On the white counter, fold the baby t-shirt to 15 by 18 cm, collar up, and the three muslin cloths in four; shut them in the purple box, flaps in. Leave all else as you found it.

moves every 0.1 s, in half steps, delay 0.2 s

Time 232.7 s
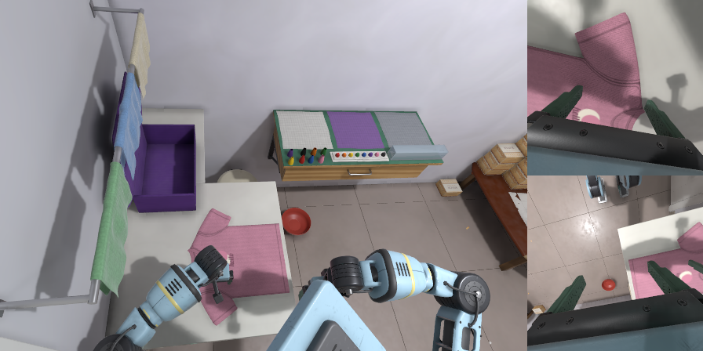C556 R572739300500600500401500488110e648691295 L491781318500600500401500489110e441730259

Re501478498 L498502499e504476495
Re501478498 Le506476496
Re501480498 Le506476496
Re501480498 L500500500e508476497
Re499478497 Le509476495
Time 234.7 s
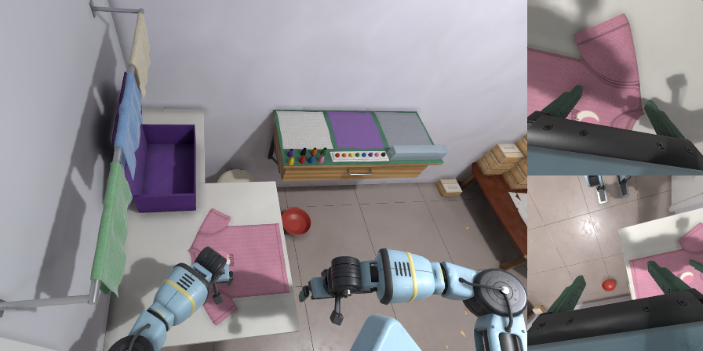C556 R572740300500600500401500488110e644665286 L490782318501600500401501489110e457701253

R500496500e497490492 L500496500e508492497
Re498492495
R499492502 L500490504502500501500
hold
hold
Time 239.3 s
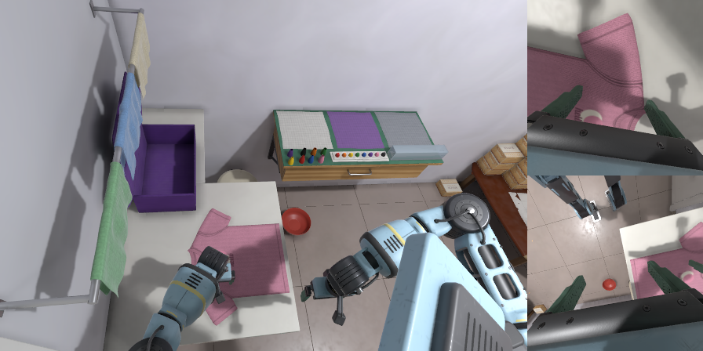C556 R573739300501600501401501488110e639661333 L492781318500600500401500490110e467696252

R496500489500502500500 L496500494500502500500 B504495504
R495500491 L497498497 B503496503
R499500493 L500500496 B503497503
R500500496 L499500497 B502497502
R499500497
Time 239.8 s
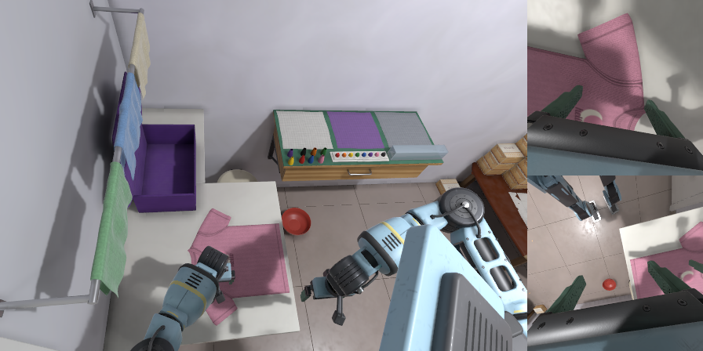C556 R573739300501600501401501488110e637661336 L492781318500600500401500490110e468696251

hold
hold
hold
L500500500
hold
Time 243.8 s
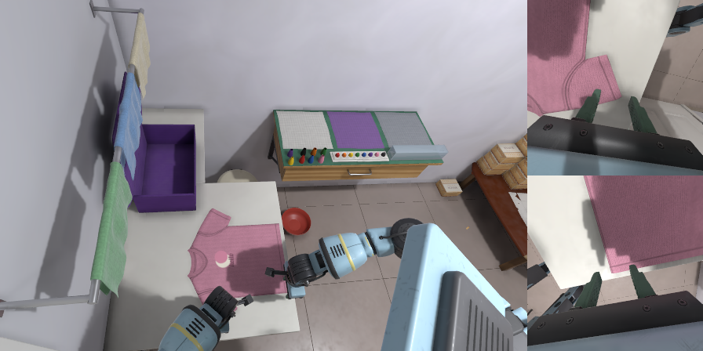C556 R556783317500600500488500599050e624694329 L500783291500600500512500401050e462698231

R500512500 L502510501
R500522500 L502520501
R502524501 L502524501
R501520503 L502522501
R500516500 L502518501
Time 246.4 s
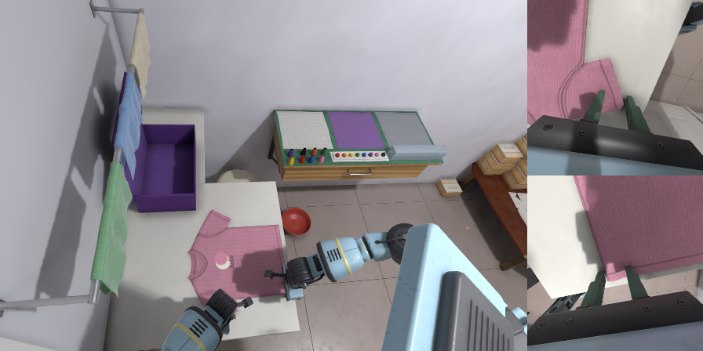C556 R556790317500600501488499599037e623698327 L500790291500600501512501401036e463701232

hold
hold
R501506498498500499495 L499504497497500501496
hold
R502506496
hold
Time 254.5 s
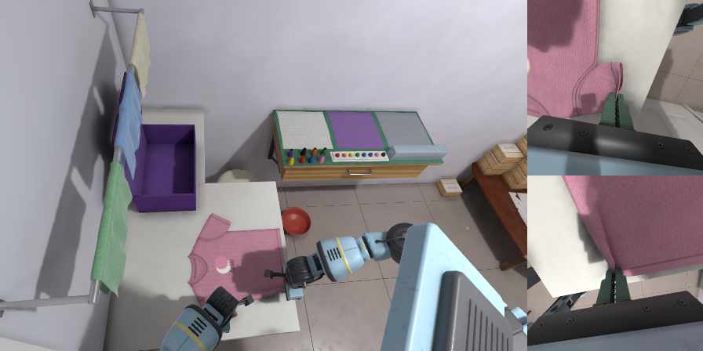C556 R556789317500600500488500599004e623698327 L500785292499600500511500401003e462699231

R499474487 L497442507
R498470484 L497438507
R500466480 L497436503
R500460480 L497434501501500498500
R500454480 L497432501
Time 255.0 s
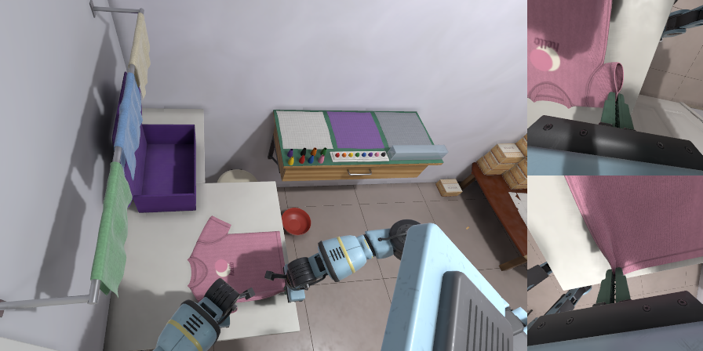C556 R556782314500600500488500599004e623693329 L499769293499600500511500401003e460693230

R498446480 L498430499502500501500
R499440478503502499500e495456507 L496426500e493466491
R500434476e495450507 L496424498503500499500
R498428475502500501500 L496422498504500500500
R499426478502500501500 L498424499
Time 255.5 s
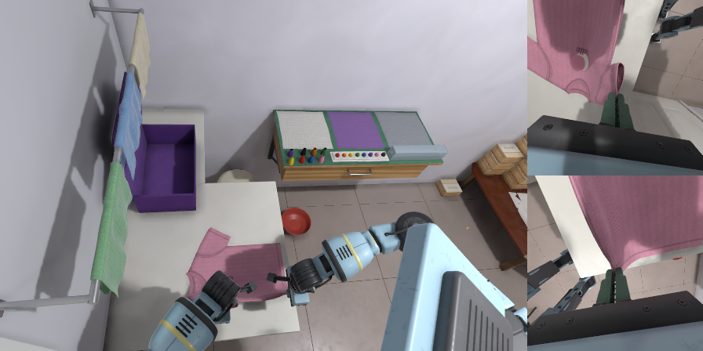C556 R556768308500600502488498599004e623682331 L498750293499600502512502401003e458685227

R497426481503500499500 L497424501504500502500
R498428484503500499500 L498424499504500500500
R498426484 L496422498504500500500
R497422486504500500500 L495420496504500500500
R497422486504500500500 L498420495506500501500
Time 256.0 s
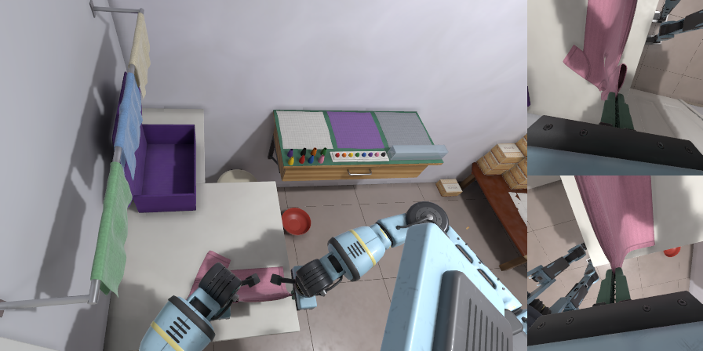C556 R555748303499600504488496599004e623670331 L498729293499600506512507401003e457678224

R497422488504500500500 L499422493506500501500
R498424488504500500500 L499426493506500501500
R498428488 L499430493506500501500
R498436490502500501500 L499434493e499478497
R499444491502500501500 L498442495504500502500e500478500
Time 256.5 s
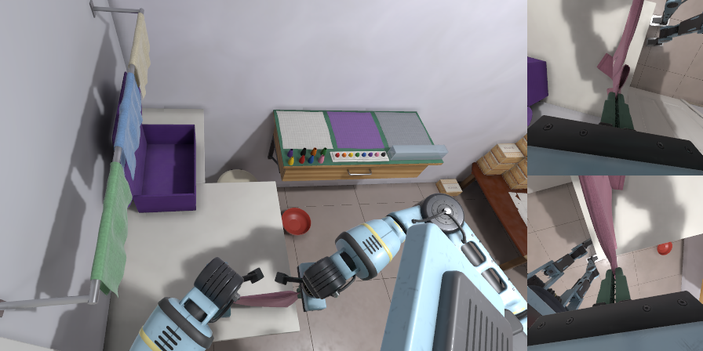C556 R555727299499600509488491599004e622658330 L497708291499599512512513401003e457673222

R499448491504500500500 L500448496504500502500
R499454491 L500454496504500500500
R499456493 L500456496
R501462494502500501500 L500462496502500501500
R501466494 L502468496502500501500
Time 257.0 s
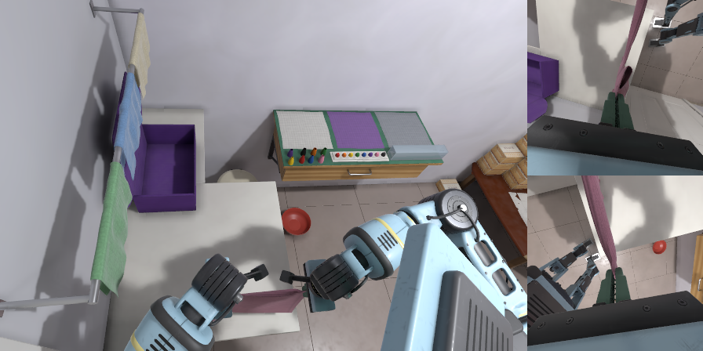C556 R555712297499599511488489599004e622650328 L497693290498599516512516402003e457668223

R500480496 L502480496
hold
hold
hold
hold
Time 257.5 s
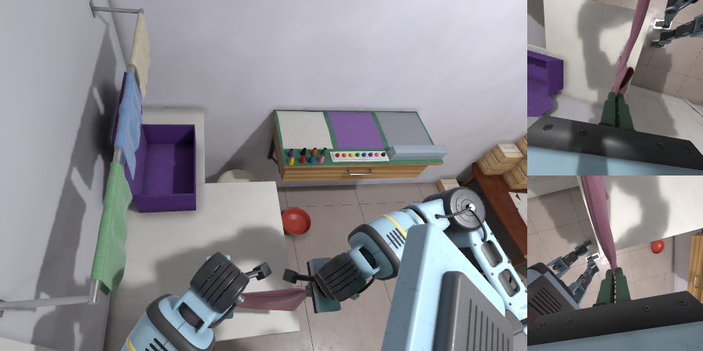C556 R555706295498599512488488599004e623648327 L497687289498599517512517402003e457667223

hold
hold
hold
hold
hold
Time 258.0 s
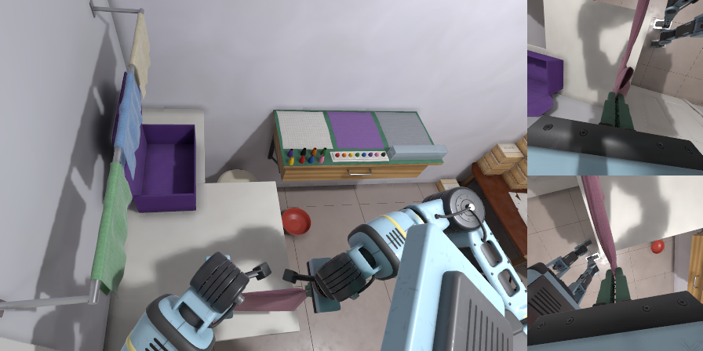C556 R555707296499599512488488599004e622648327 L497687289498599517512517402003e457667223

hold
hold
hold
hold
hold
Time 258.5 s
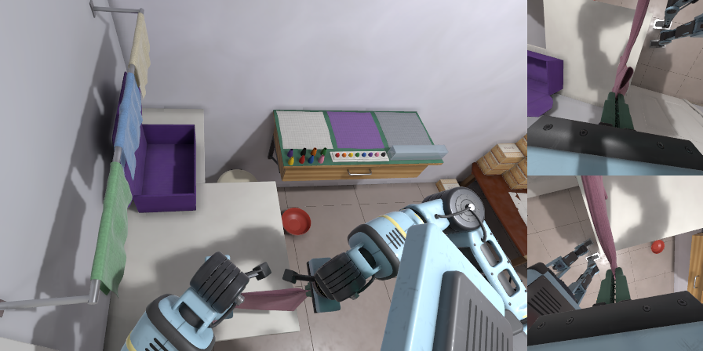C556 R555707296499599512488488599004e622648327 L497687289498599517512517402003e457667223

hold
hold
hold
hold
hold
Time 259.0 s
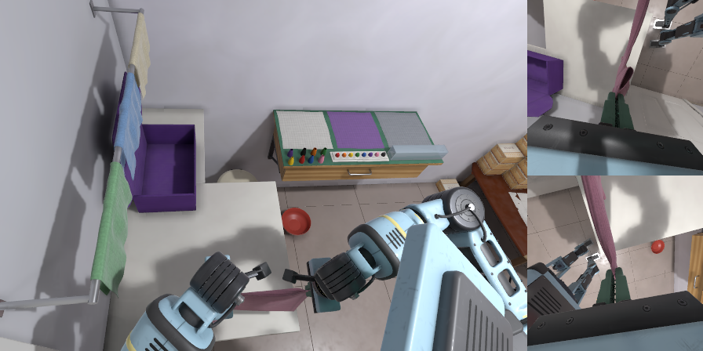C556 R555707296499599512488488599004e623648327 L497687289498599517512517402003e457667223

hold
hold
hold
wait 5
R499506508504500500500 L499508508503500499500
R500514515506500501500 L497514516
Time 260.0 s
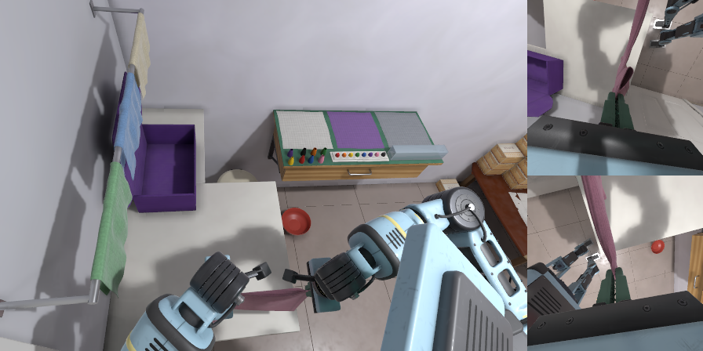C556 R555707296499599512488488599004e623648327 L497687289498599517512517402003e457667223

R498520519508500501500 L498520521504500502500
R498520521508500501500 L497520523
R497522523508500501500 L498522525504500502500
R498524525508500501500 L496524529504500500500
R496528529506500501500 L495526531504500500500
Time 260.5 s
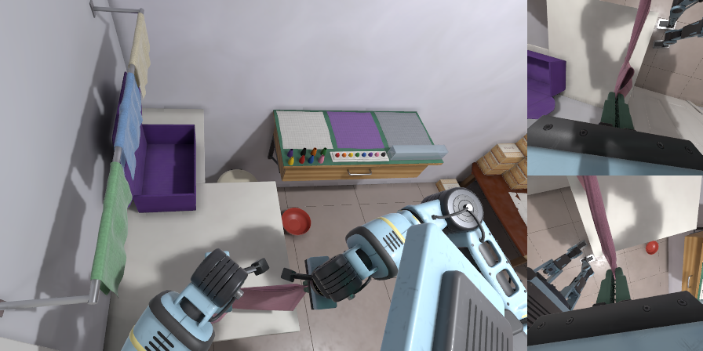C556 R554712300498598519488481598004e622649327 L496692294497598519512520403003e457669225

R497530532506500501500 L495530533506500501500
R496534535506500501500 L495534537
R495536537506500501500 L495536541506500501500
R496538540506500501500 L495538546506500501500
R497540542506500502500 L495542546506502501500
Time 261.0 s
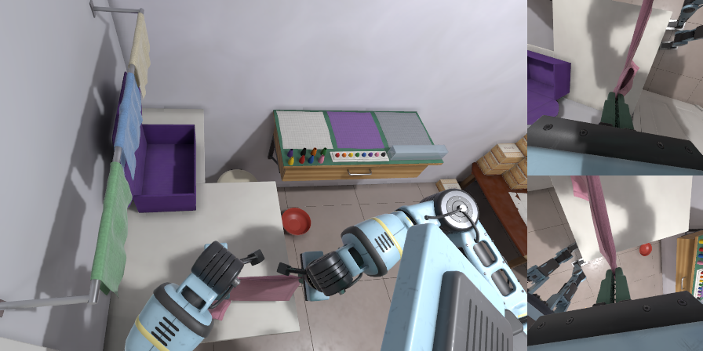C556 R553720309497597524488475596004e623653328 L495701304497597524512524404003e457672229

R496542544506500502500 L493542547506500501500e503510519
R495540546506500501500e500516504 L495540548508500501500
R494540543506500501500e499516502 L495540548508500501500
R495538541506500501500e499518502 L494540545508500501500
R497540542506500501500 L494540545507500503500
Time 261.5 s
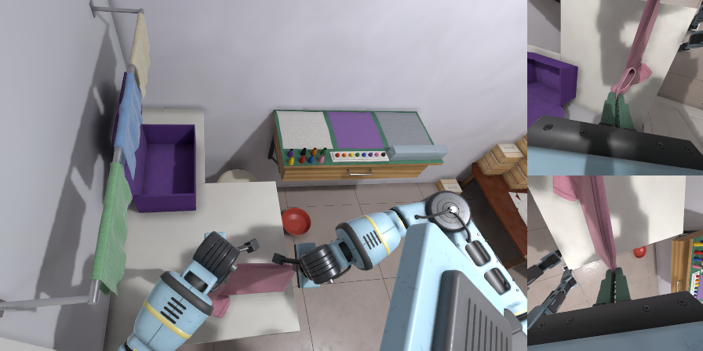C556 R552731321497596529489470595004e623658330 L493712317497596529511529405003e458676235

R496542544506500501500 L493542547507500503500
R494540543508500501500 L495540548508500501500
R494540543508500501500 L495540548508500501500
R494538543508498501500 L494540545508500501500
R496540544508500501500 L495542548508500501500
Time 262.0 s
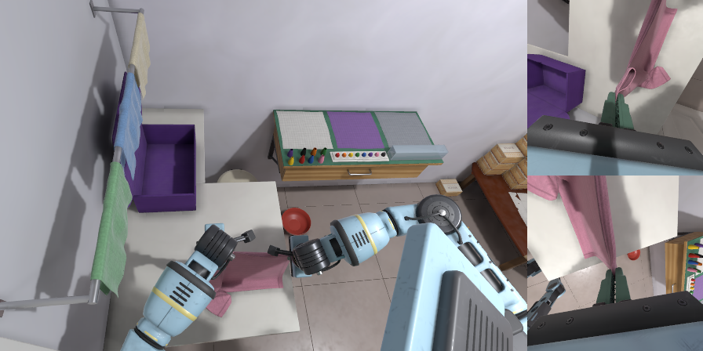C556 R550742332496594535489465593004e623664331 L492723329495594535511535407003e460681241

R497540542508500501500 L495540548508500501500
R495538541508500501500 L495538546509500499500
R496536540508500501500 L494536543509500499500
R494534539508500501500 L493536541510500502500
R495532537508500501500 L496534540508500501500
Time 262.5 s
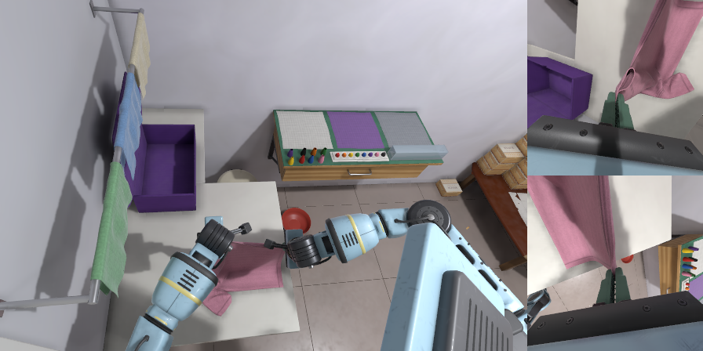C556 R549752344495591542489458590004e621671331 L490733342495591541511542410003e464686247

R496530535508500501500 L494532539508500501500
R498530534506498501500 L495530537508500501500
R496528535508498501500 L496530535508500501500
R496528533508500501500 L496528535508500501500
R497528532508500501500 L496528535508500501500
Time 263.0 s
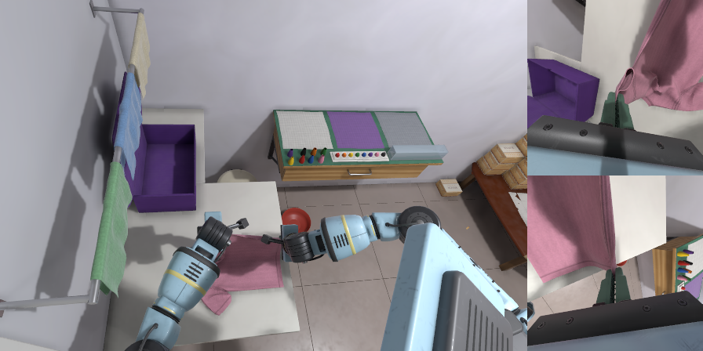C556 R548761354494588548489452587004e620678329 L489742352494588548511548413003e467691253

R497526532508500501500 L496526533508500501500
R495524531508500501500 L497524532508500501500
R496524529508500501500 L495524531508500501500
R498520525506500501500 L496522529508500501500
R497512516 L497514518
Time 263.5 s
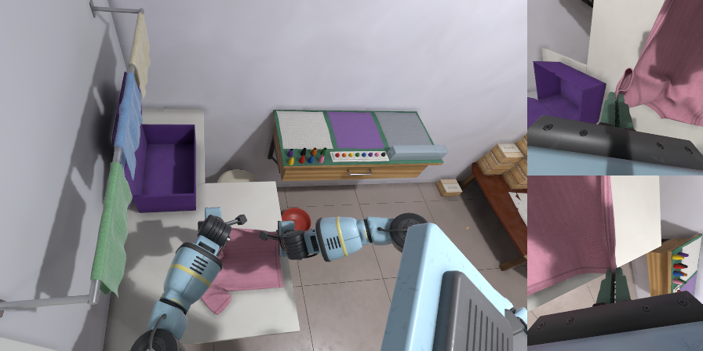C556 R547768362494584554490446583004e617684327 L488749361494584554510554416003e471695258

R499504506502500501500
hold
hold
hold
hold
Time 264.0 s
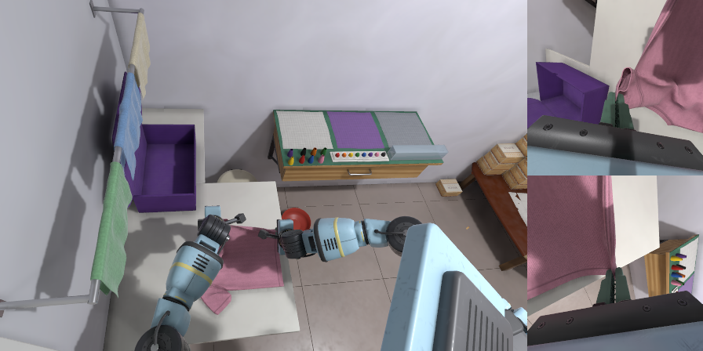C556 R546770364493583555490444582004e617686327 L488751363493583555510556418003e472697259

R498512506504500500500 L498518514504500500500
R497524512508500501500e497532492 L496534529508500501500
R496530514508500501500e498538490 L494544534510500502500
R497526516508500501500e494530489 L494538534510500502500
R496522514508500501500e493526486 L495538531508500501500
R497524512509500499500e495530487 L496538529508500501500
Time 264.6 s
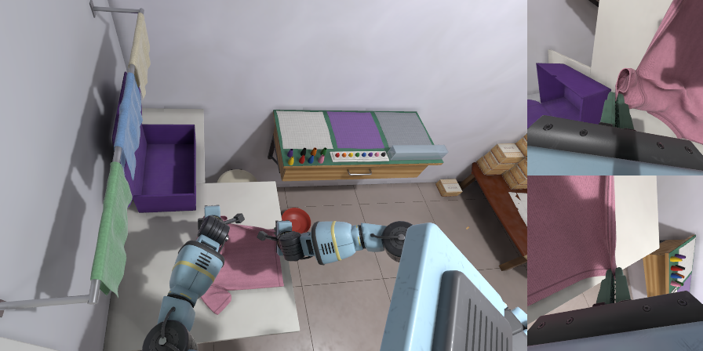C556 R546775367493580560491440579004e616692325 L486759370493579560510561421003e476701262

R497520512508500501500e497528488 L494536528508500501500
R498520510508498501500e497526488 L494538528508500501500
R497514512508500501500e495520487 L494532528508500501500
R499518508506500501500 L496538524508500501500
R499516508506500501500 L495536522508500501500
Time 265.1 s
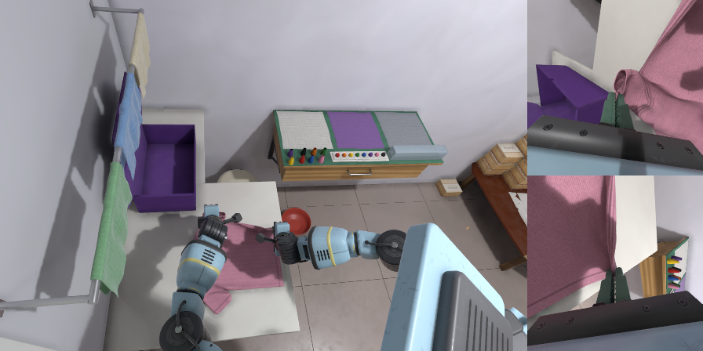C556 R545780371492575566491434574004e614699321 L485769378492575566509566425003e483706268

R498512510506500501500 L495532522506500501500
R499514508506500501500 L495530522506500501500
R497514507506500501500 L498532521506500501500
R497510507506500501500 L498532521506500502500
R498508506 L497530518504500502500
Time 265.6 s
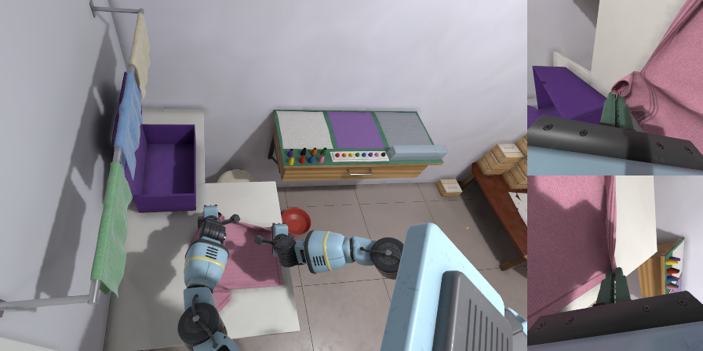C556 R545784373492571570492430571004e612704317 L484778384492571570509570430003e492711273

R500504504502500501500 L498520510
R501500503502500501500 L498506504502500501500
hold
hold
hold
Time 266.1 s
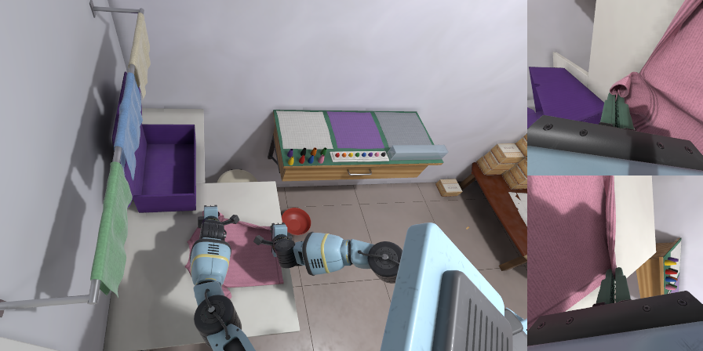C556 R544785374491570571492428569004e611705316 L484782386491569571508572431003e498713277

hold
L500482496
R500498500 L499464491
R500494500 L499458487
R500496500 L503466482
R500496500 L504470480
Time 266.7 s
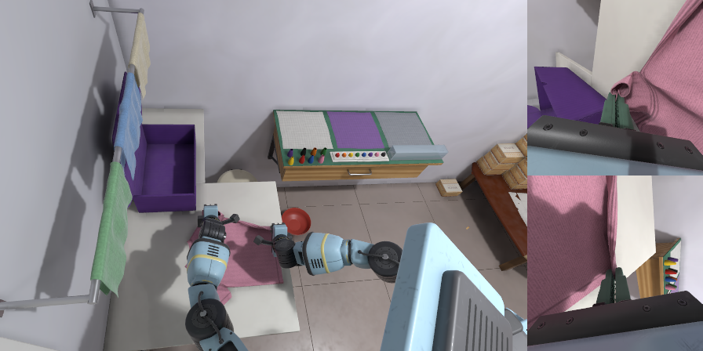C556 R544785374491570571492428569004e611705316 L484777384491570571508572431003e491711273

L503474477
R500496500 L503478473
R499498497 L504482467
R500496496 L503482462
L506484457
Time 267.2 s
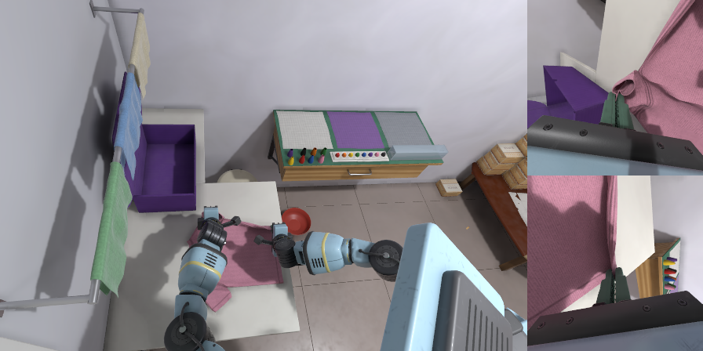C556 R544784374492570571492428569004e611704317 L485770377491570571508572431003e482709265

R502498496 L506488455
R501500494 L506494455
R501500494 L505500454
R501500494 L506508455
R501502494 L506516455e483502464
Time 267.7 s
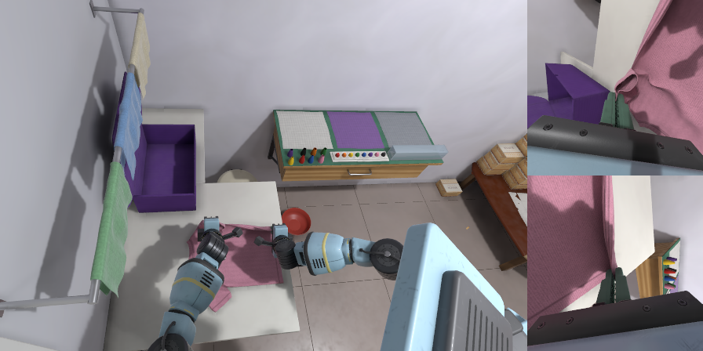C556 R544784372491570571492428569004e612703318 L486767365491570571508572431003e474709253

R501504494 L506520455
R502504494 L506522457
R501504494 L505526459
R500504496 L504524465
L505524469
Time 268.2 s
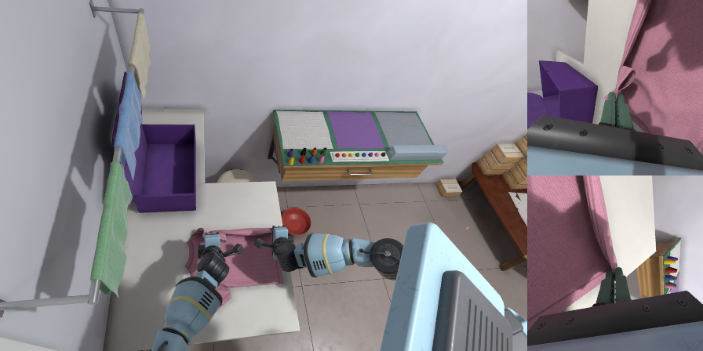C556 R545784371491569571492428569004e612703318 L488773353491570571508572431003e471711244

R501502498 L506524472
R502502496 L505524474
R502502496 L502526475
R500502496 L504528476
L502530479
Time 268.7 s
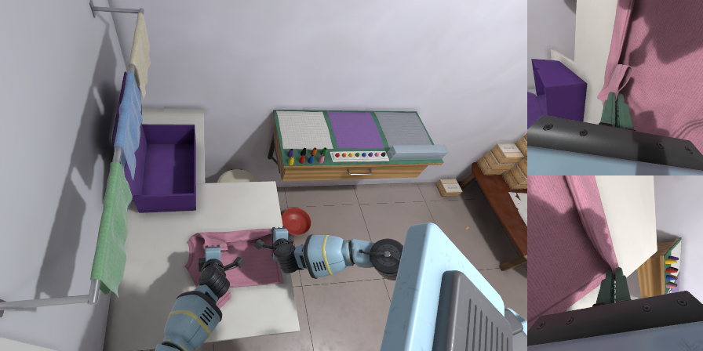C556 R545785370491569571492428569004e612704318 L489779346491570571508572431003e470714238

R499502497 L503528484
R501502498 L501518492
L501506498
hold
hold
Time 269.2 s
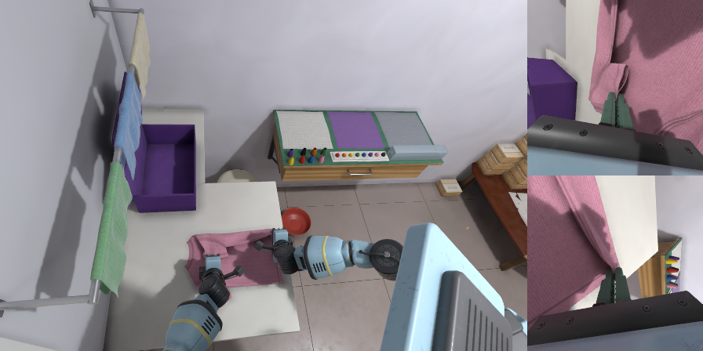C556 R545785369491569571492428569004e612704318 L489785342491569571508572431003e471716236

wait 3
R500500496 L501500498
R501502494
R501502494 L499500497
R502502494500500500506 L499500497500500500510
R502500496 L501498498500500500508
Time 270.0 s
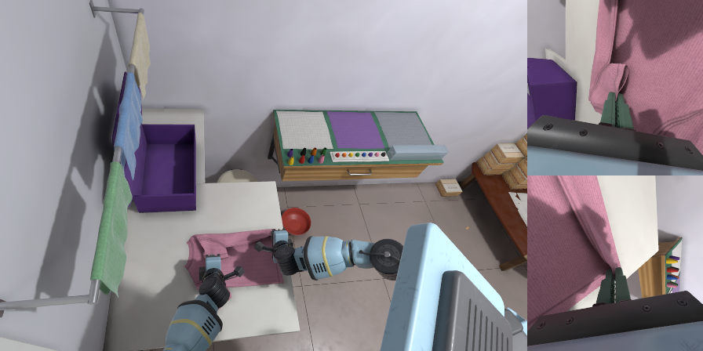C556 R545786368491569571492428569004e612704318 L489785342491570571508572431003e471716235

R500498500
hold
R498498499500500500510 L500500500500500500511
hold
R501498498 L501498498
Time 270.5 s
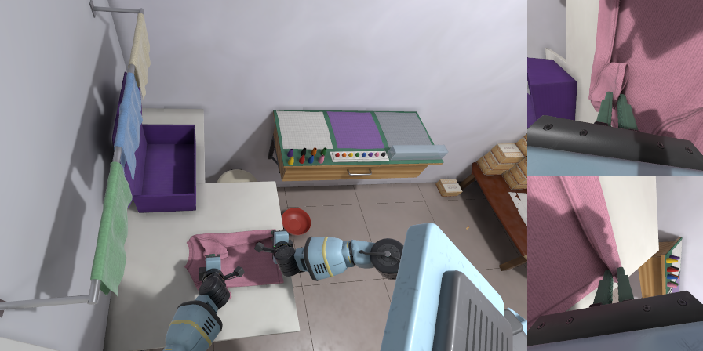C556 R545785368492569571492428569020e613704318 L490784341491570571508572431015e471716235

R502498496
L500498496
R500500496 L501498494
R501498494 L499498493
R501498492 L500498489
